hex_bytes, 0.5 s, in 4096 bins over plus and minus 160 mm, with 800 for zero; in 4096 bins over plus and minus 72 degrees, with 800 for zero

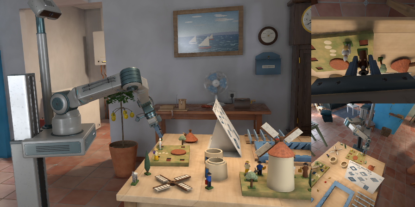R 13 452 1721, 40 91 -5, 13 0 99, 26. Base. Camera 1347, -1 15 99, 100 4 0

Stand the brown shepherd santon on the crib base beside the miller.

8608108C67FB7F6800FD9800800800
